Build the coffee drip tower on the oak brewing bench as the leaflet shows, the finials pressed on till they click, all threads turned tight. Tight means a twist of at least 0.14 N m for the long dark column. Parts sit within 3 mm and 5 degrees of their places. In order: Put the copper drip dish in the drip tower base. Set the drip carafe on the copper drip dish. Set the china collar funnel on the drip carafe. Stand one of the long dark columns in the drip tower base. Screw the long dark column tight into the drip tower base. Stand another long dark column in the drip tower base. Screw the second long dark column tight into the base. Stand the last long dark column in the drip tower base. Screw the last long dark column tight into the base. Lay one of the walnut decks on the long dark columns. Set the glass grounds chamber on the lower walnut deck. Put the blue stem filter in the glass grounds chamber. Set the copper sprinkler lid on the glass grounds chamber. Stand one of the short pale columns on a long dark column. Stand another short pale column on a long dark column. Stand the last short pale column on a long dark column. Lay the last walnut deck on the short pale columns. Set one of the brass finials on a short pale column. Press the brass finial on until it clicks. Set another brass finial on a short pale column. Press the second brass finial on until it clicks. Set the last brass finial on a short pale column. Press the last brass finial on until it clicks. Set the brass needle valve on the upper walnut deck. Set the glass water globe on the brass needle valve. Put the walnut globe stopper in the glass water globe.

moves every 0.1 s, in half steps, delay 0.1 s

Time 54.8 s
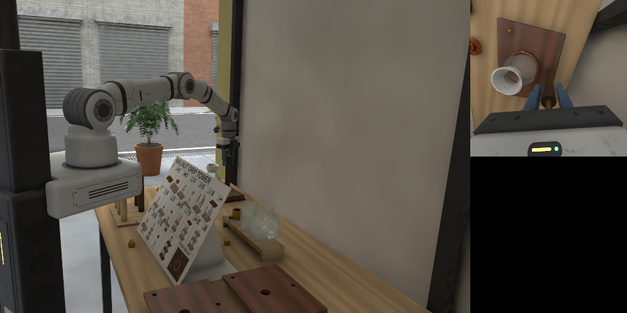C513 R496610685501600500561499579031e450518611

R500500500500382500500
R500500500500382500500
R501498498500382500500
R498498499500382500500
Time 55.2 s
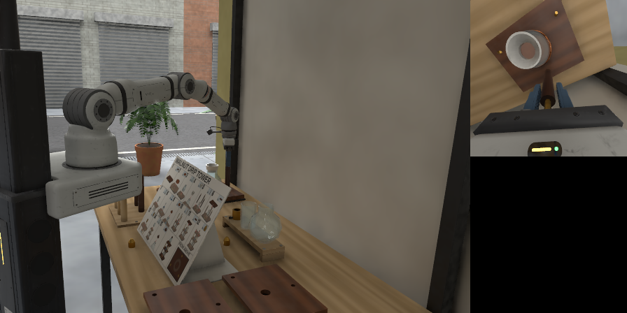C513 R496610685501600501471500596031e450518611

R500500500500412500500
R500500500500456500500
hold
hold
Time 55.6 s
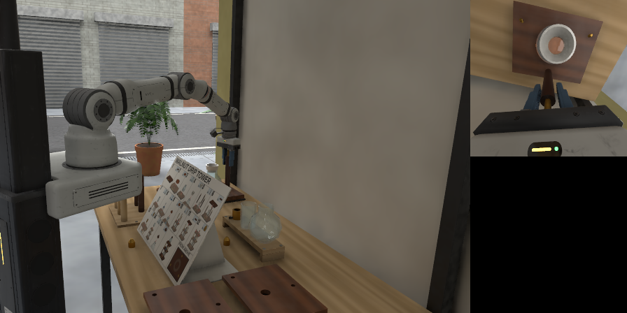C513 R496610685501600500428500570031e450518611

R500500500500502500486
R500500500
R500500500500500500500
hold
